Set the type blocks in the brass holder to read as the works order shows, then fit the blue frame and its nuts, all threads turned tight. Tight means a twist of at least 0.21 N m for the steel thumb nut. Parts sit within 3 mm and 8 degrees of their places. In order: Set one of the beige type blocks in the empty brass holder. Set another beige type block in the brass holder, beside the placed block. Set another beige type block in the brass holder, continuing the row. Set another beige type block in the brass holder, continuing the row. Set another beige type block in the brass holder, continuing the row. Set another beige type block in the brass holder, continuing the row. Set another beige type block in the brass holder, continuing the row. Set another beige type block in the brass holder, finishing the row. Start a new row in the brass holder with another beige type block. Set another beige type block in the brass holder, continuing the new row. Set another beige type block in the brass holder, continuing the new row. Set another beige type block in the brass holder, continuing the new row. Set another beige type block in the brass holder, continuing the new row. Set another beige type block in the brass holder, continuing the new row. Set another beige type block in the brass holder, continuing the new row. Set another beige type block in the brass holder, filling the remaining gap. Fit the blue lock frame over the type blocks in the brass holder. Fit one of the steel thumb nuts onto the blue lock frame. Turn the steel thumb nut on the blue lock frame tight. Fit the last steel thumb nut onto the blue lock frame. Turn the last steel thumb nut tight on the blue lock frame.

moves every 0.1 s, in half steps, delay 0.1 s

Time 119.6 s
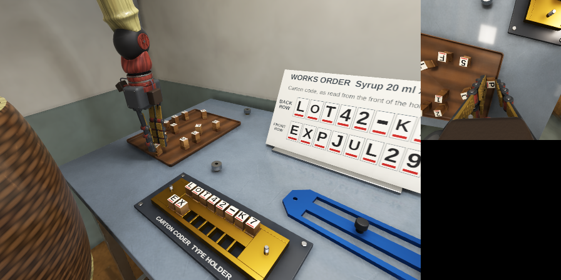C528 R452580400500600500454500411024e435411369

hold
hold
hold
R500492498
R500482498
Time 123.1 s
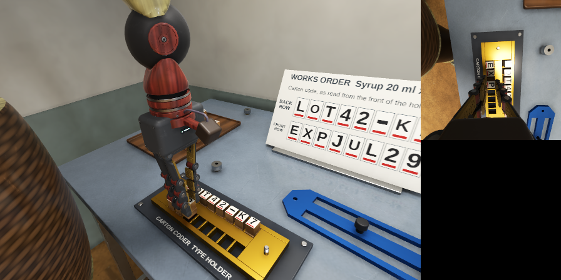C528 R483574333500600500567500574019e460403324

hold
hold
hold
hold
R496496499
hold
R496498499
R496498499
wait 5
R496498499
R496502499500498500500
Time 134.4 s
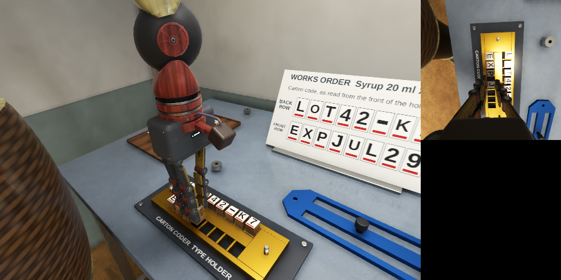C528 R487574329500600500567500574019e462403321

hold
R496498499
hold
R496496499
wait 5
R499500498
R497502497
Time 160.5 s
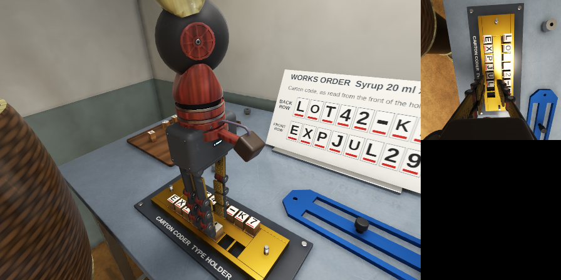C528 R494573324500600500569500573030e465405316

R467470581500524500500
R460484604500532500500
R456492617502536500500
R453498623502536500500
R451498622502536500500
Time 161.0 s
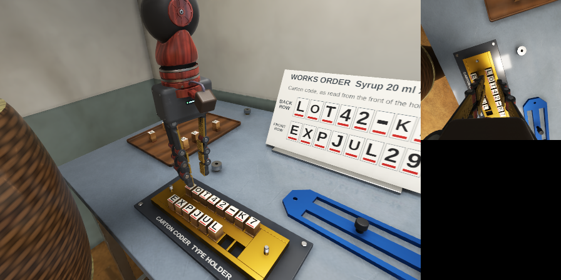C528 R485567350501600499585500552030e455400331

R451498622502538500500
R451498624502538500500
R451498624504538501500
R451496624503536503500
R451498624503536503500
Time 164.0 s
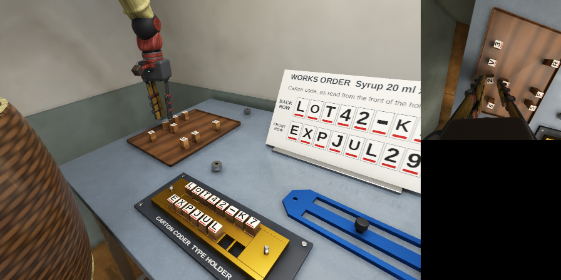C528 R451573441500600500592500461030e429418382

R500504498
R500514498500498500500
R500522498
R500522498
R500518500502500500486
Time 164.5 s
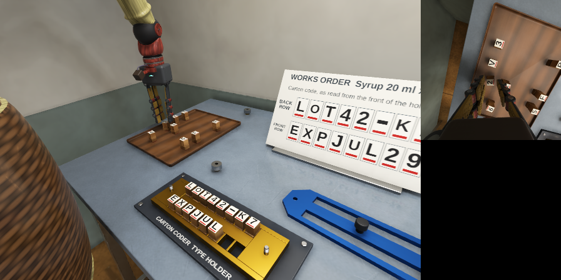C528 R451576441500600500593500462030e430421384

R499512498
R499504496500500500481
R501498496
hold
hold
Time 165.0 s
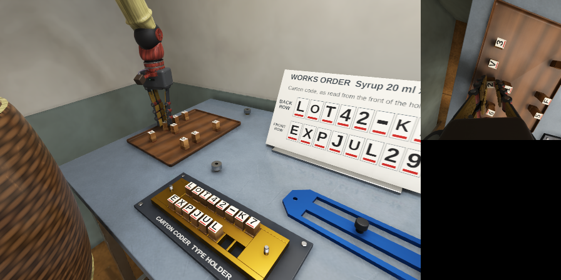C528 R451579441500600500593500462020e430424385

hold
hold
hold
R500492498
R500482498
R500464498
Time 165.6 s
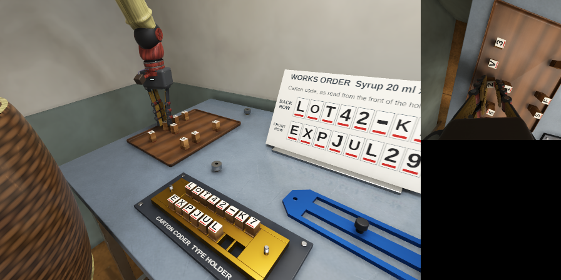C528 R451579441500600500593500462019e430423385

R501450494500502500500
R506442483500506500500
R514442468500512500500
R524458442500524500500
R534476416500538502500
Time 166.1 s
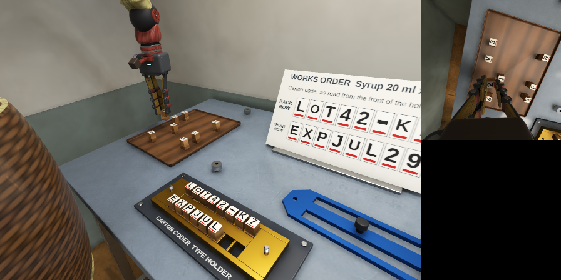C528 R453566437501600501590500456019e429413379

R543490395500546502500
R548494382498552500500
R549498376498554500500
R549498376498554500500
R547498375498556500500
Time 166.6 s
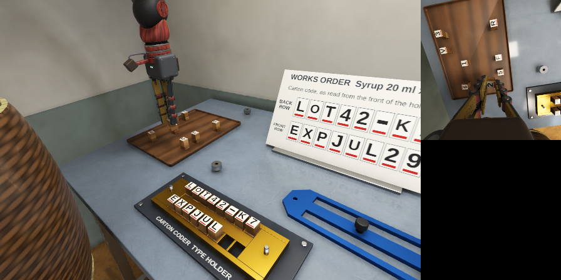C528 R465564407499600501561501421019e436404364

R547498375498556500500
R548498374498554500500
R550498374496554499500
R549498376496556499500
R549496376498556500500
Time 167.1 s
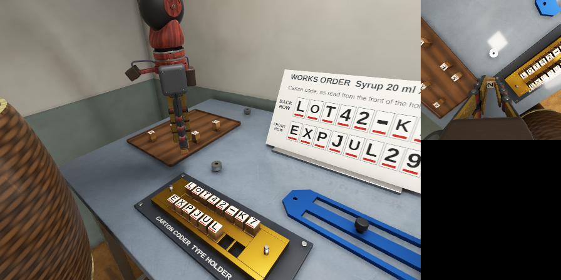C528 R478564373499600501513501401019e447399346

R547498375499556498500
R547498375497556497500
R545498375496554499500
R547498377496554499500
R545500385496552499500
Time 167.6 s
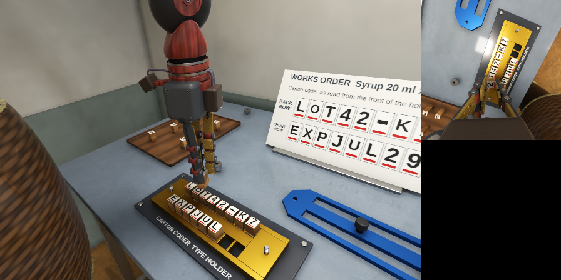C528 R491564339499600501461501408019e456397326

R540504398498546500500
R530512423498534500500
R520522449496522499500
R510528474497512497500
R504530491499504498500
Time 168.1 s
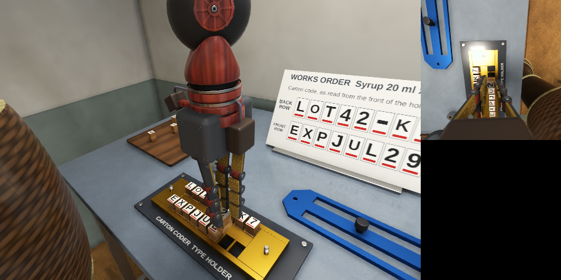C528 R500568318499600501433500425019e463400312

R500524498
R499516498
R499506498
hold
R498498500
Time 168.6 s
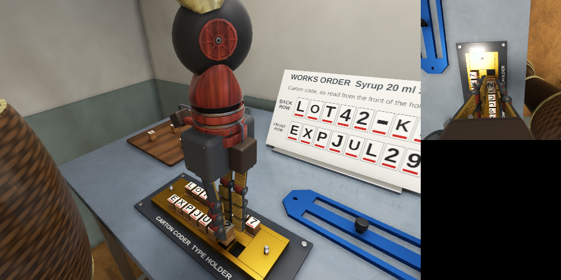C528 R500574317500600500433500426019e467405312

hold
hold
hold
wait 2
R494496499
hold
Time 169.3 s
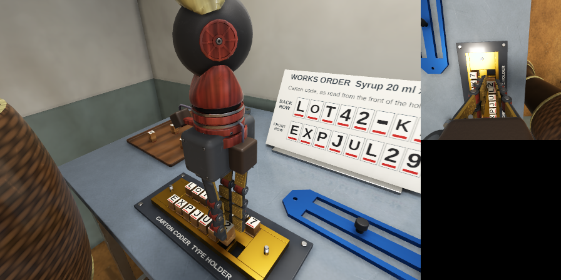C528 R500574318500600500433500426019e468405312

R494498501
hold
hold
R499496498
hold
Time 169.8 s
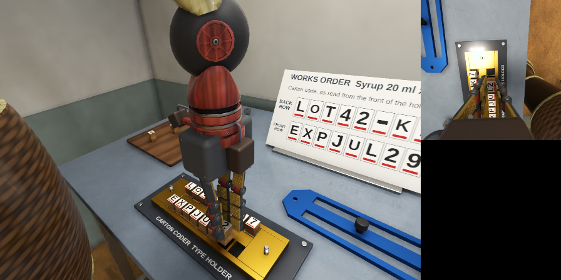C528 R500574318500600500433500426019e467405312

hold
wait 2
R498498500
R499500498
R499504498
R497506497
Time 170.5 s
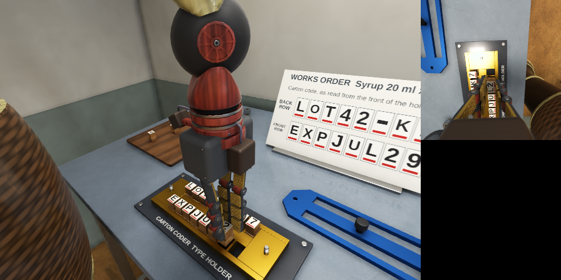C528 R500574318500600500433500426019e468406312

R496508499
R498508500
R498506500
R499506498
R499506498
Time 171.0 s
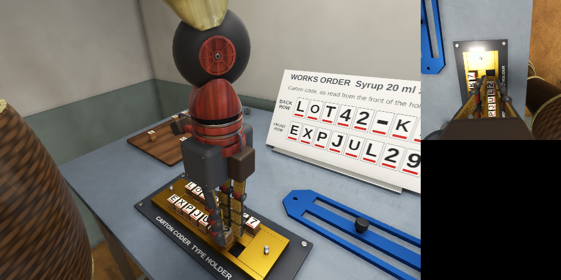C528 R500577318500600500433500426019e469408312

R498506500
R498504500
hold
hold
R497500497500500500511
R497498497
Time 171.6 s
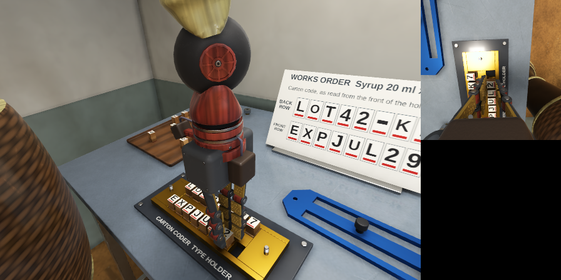C528 R500579318500600500433500426019e470409312

hold
hold
hold
R498494500
R498484501
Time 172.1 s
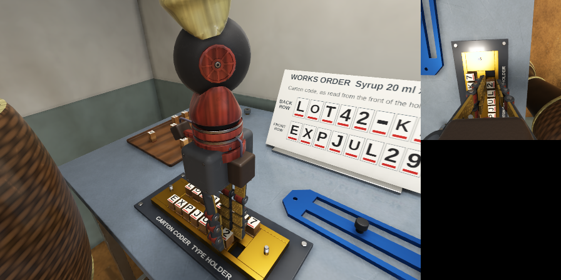C528 R500579317500600500433500426030e470409312

R495474503
R489460512500496500500
R484452525500488500500
R470458550500478500500
R454470575500470500500
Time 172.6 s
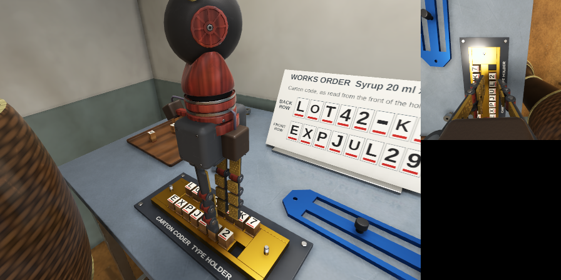C528 R498571320500600500436500423030e465403314

R445482596500462500500
R438492609500458500500
R433498614501456502500
R433500614501454502500
R433498614502454500500
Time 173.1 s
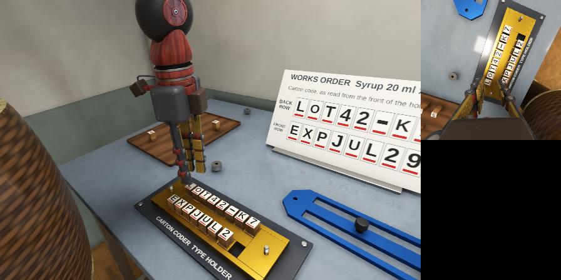C528 R482567350500600499470499405030e454399331

R433498614504454501500
R433498614503454503500
R432498616503454503500
R434498618503454503500
R432498616501454502500
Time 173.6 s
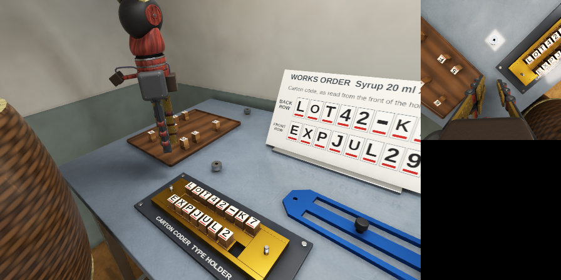C528 R465567382501600499513499401030e442400351

R434498616502454500500
R434498616504454501500
R438498609503456503500
R444498598501460502500
R458502576501470502500
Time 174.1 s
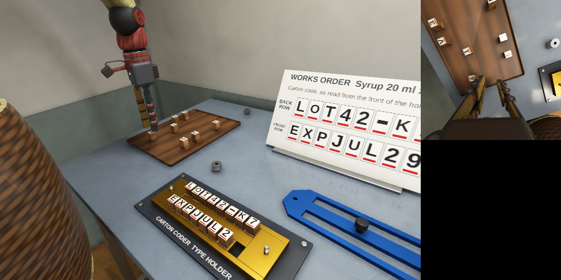C528 R449567410501600499549499413030e429404367

R471508553503480503500
R485516529504488501500
R495520511502494500500
R500516498
R502508499
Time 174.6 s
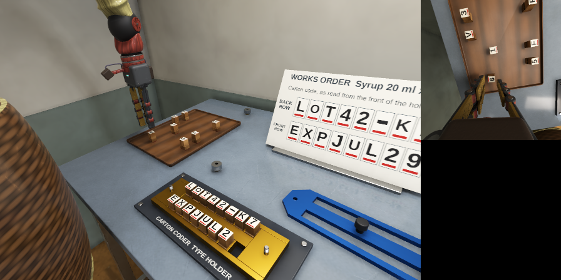C528 R442571423500600499564499423030e425410375

hold
hold
R500498498
hold
hold
hold
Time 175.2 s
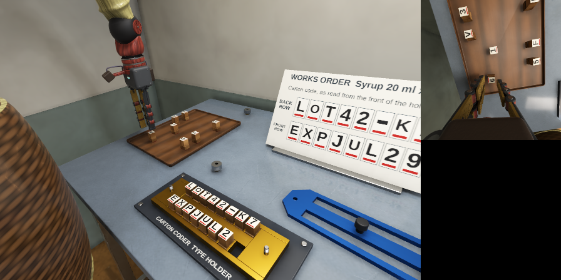C528 R442573423500600500564500423030e425411376

R503496497
R505496497
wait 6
R500500498
R500506498
R500514498
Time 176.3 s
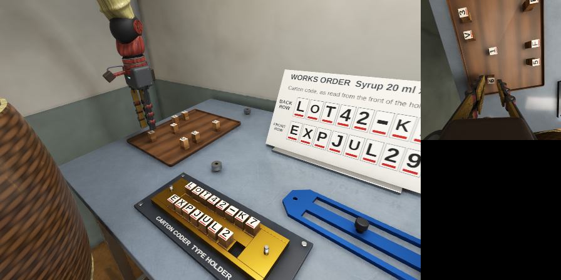C528 R442573423500600500564500423030e425411376

R500520498
R500522498
R501520496500502500486
R501512496
R502504499502500500481
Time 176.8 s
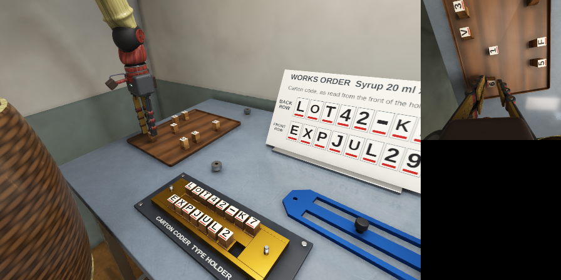C528 R442579423500600499564499423030e426415378

R500500498
hold
hold
hold
hold
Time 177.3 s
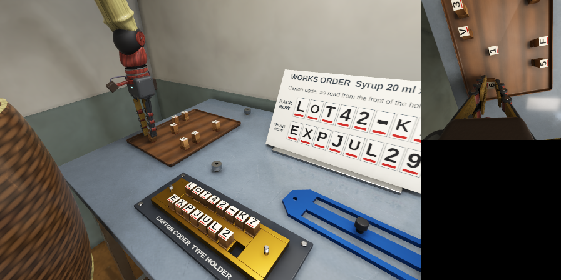C528 R442580423500600500564500423019e427416379

hold
R500492498
R500482498
R501464496
R503448495500498500500
R510442484500494500500
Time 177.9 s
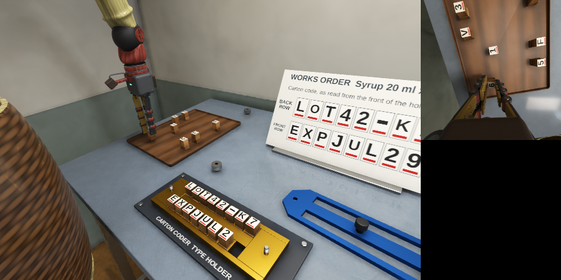C528 R442576423500600500564500423019e426413377

R517444469500488500500
R532458444500476500500
R545474422498464500500
R558488401498456501500
R565494390498452500500
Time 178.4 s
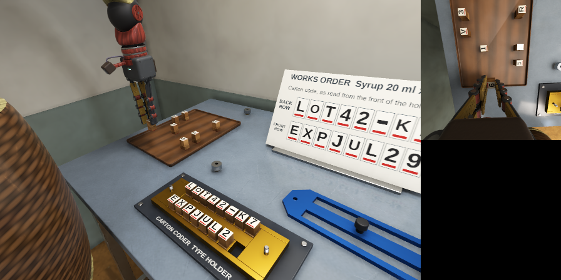C528 R449564412500600501576500435019e428402366

R566498384500448500500
R564498382498446500500
R564500382499448498500
R564500382499448498500
R564498383499448498500
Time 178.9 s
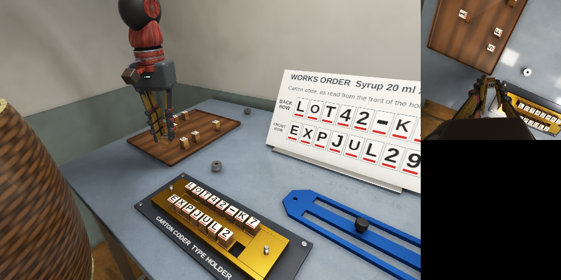C528 R466564381499600501598501478019e441398350

R566498384499446498500
R564498383498446500500
R564498383498448500500
R564498383497448497500
R564498383497448497500
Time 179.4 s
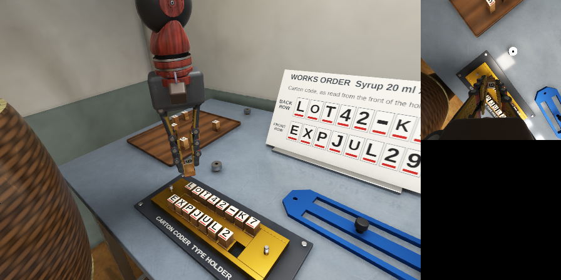C528 R484564349499600502596501527019e453397331

R564498385499448498500
R560500391499450498500
R550506407497458497500
R539514429497468497500
R524524456498480500500
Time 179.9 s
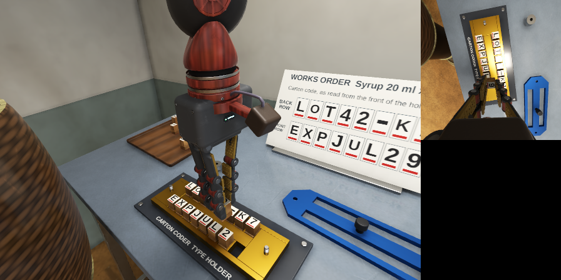C528 R499565322499600501576499565019e462399312

R511530478498490500500
R502530492
R499524498
R498514500
R499504498
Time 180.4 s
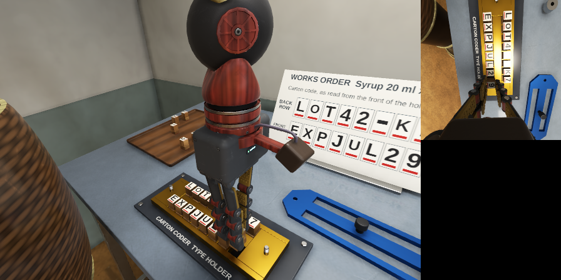C528 R504573314500600500567500574019e469405309

hold
hold
hold
hold
R498498500
R496498501
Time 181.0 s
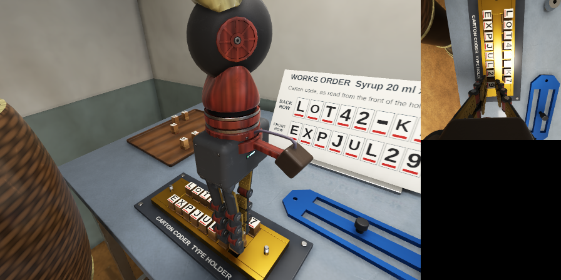C528 R504574314500600500567500574019e469406309

hold
hold
hold
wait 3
R496498499
R497502497500498500500
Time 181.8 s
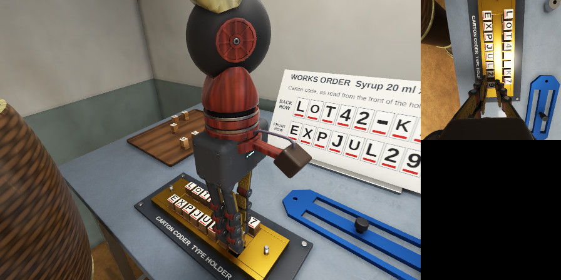C528 R504574314500600500567500574019e469406310

R497504497
R499506498
R499506498
R496508499
R496508499
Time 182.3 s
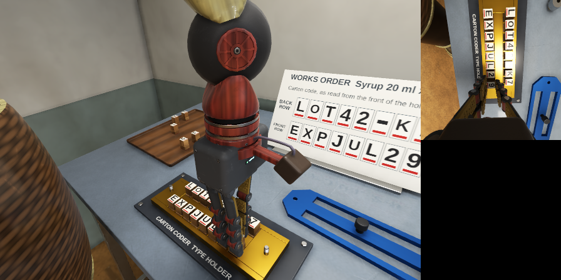C528 R504576314499600500567500575019e470407310

R497508497
R499506498
R498506500
R498504500
hold
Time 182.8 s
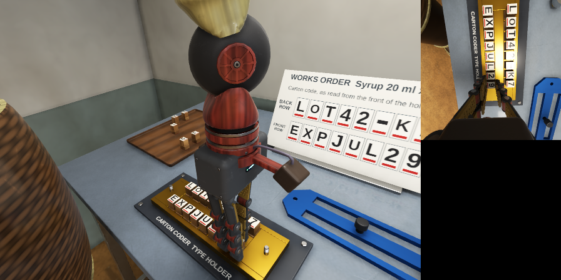C528 R504579314500600500567500575019e472410310

hold
R499498498500500500510
R499498498500500500508
hold
hold
R496496499
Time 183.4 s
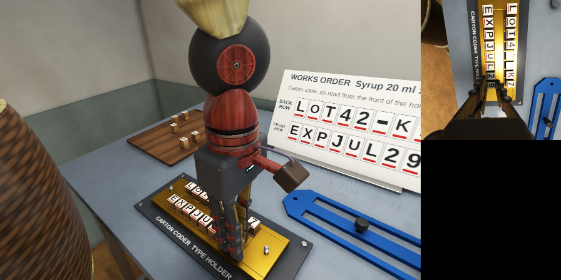C528 R504579314500600500567500575019e472410310

R496494499
R498486500
R500474500500502500500
R510458500500512500500
R524450503500524500500
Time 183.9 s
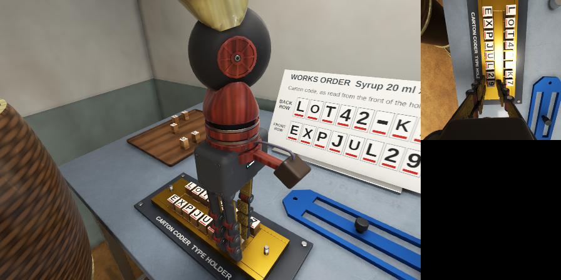C528 R504577314500600500567500574027e471408310

R548458507500542500500
R569472512500562500507
R591484517500578500500
R601494517500586500500
R603496518500590500500
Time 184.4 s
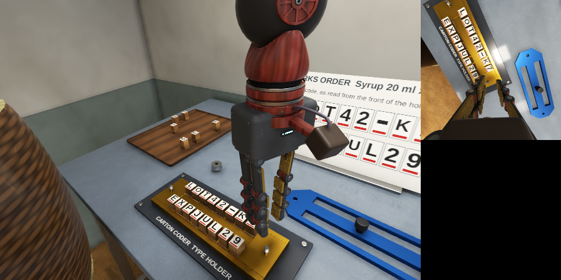C528 R520568317500600500593500536027e472405310

R601496517500592498500
R601496517499590498500
R595496516499586498500
R581502515500574498500
R563508511500560498500
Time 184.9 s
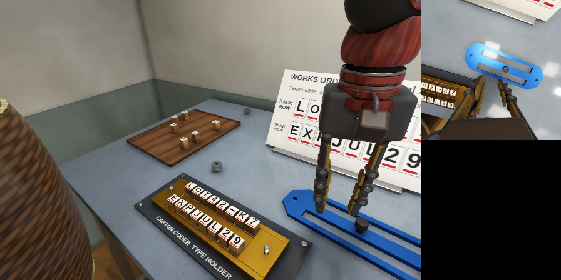C528 R548568321499600500589501455034e484416313

R540516505500538498500
R520520503500520498500
R502522500500508498500
R498516500
hold
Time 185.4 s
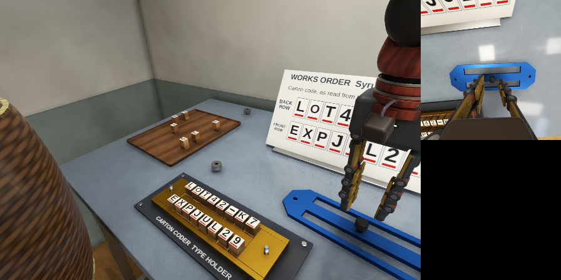C528 R559573323499600500570501428034e490424314

hold
hold
R497498497
hold
R497498497
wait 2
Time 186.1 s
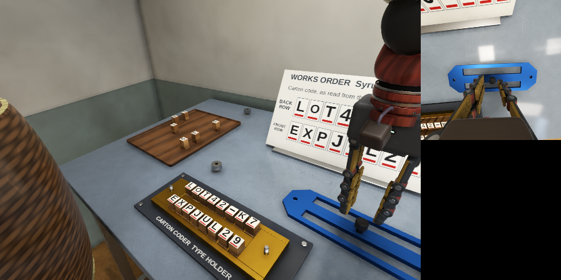C528 R558574323500600500570500428034e490425314

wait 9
R499498498
R499508494
R500516492
R499520496
R500518498500500498479
R498512500
